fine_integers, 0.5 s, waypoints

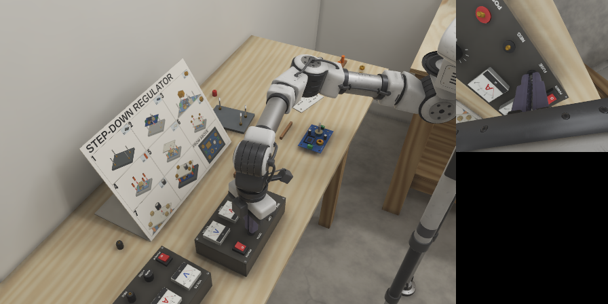R 423 567 89, 0 1 -100, -98 20 0, 5. Base. Camera 43 1054 930, 48 -53 -70, -76 -65 -4
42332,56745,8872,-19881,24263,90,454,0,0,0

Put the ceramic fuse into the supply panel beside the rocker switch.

42332,56744,8029,-19883,24262,85,0,-9,10,0
